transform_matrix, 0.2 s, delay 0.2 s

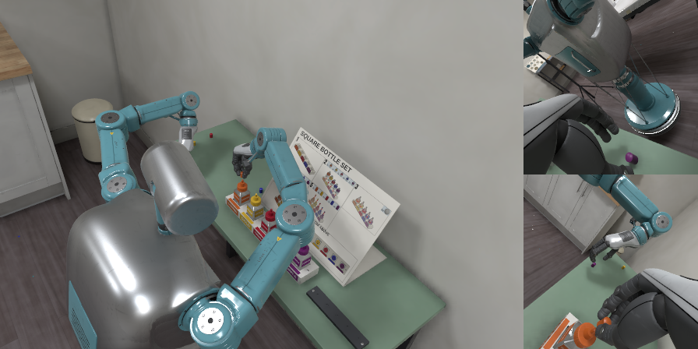R 476 204 158, -1 0 -100, 0 100 0, 3, tips 16 38 124, 24 57 125, 6 56 125. L 403 456 52, 0 -1 -100, 51 86 -1, 44, tips 15 -17 124, 24 -77 126, 7 -76 125. Base. Camera -148 -657 1092, 47 58 -66, 81 -59 6
right matrix: -1.000 -0.002 -0.011 0.476 -0.002 1.000 -0.004 0.204 0.011 -0.004 -1.000 0.158; gripper: 0.003; thumb: 0.016 0.038 0.124; index: 0.024 0.057 0.125; middle: 0.006 0.056 0.125
left matrix: -0.858 0.514 -0.002 0.403 0.514 0.858 -0.007 0.456 -0.002 -0.007 -1.000 0.052; gripper: 0.044; thumb: 0.015 -0.017 0.124; index: 0.024 -0.077 0.126; middle: 0.007 -0.076 0.125
base: 0.000 0.000 0.000

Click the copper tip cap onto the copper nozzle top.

right matrix: -1.000 0.001 -0.005 0.477 0.001 1.000 0.000 0.207 0.005 0.000 -1.000 0.147; gripper: 0.000; thumb: 0.016 0.046 0.120; index: 0.023 0.051 0.123; middle: 0.006 0.052 0.123
left matrix: -0.857 0.516 -0.001 0.403 0.516 0.857 -0.003 0.457 -0.001 -0.003 -1.000 0.052; thumb: 0.015 -0.016 0.124
